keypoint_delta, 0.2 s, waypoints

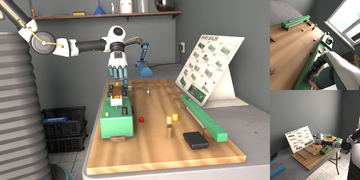R -59 224 910, 0 100 0, 9 0 -100, 10, tips 14 35 123, 23 61 124, 7 58 124, -10 42 56, -22 42 51. Base. Camera 315, -1 27 96, 100 5 0

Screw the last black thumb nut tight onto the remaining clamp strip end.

R503498500510501495490501506t500498500i500501500m500501500r500500500l501499501 B500500500
